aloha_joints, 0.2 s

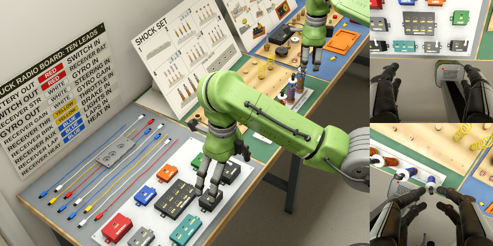R joints 3 -18 86 33 136 126 -165, 506 -220 128, 0 0 -100, 46 -89 0, 21, tips 18 -18 147, 18 18 147, -18 18 146, -18 -18 146. L joints 16 -13 63 66 113 156 -174, 472 311 152, 0 0 -100, 0 -100 0, 126, tips 18 74 147, 18 -74 147, -18 -74 147, -18 74 147. Torso joints 816. Base. Camera 117 815 910, 49 -54 -69, -79 -61 -8
[0.284, -0.223, 1.100, 1.149, 1.969, 2.730, -3.029, 1.00, 0.018, 0.074, 0.147, 0.018, -0.074, 0.147, -0.018, -0.074, 0.147, -0.018, 0.074, 0.147, 0.056, -0.312, 1.501, 0.576, 2.368, 2.199, -2.876, 0.16, 0.018, -0.018, 0.147, 0.018, 0.018, 0.147, -0.018, 0.018, 0.146, -0.018, -0.018, 0.146, 0.816, 0.000, 0.000, 0.000]

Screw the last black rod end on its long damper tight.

[0.284, -0.225, 1.104, 1.147, 1.966, 2.732, -3.031, 1.00, 0.018, 0.074, 0.147, 0.018, -0.074, 0.147, -0.018, -0.074, 0.147, -0.018, 0.074, 0.147, 0.057, -0.312, 1.505, 0.574, 2.365, 2.204, -2.912, 0.16, 0.018, -0.018, 0.147, 0.018, 0.018, 0.147, -0.018, 0.018, 0.146, -0.018, -0.017, 0.146, 0.815, 0.000, 0.000, 0.000]
